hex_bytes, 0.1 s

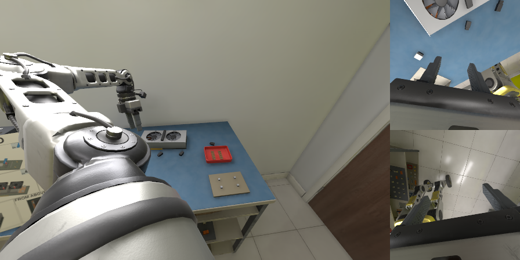R 394 218 -258, 0 100 0, 54 0 -84, 110. L -270 334 490, 10 96 -25, 77 -23 -60, 56. Base. Head 57 36. Camera 1360, 0 58 81, 100 0 0

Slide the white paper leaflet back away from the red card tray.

8008008008008008000006C384377A7727C795B71D800800800800800
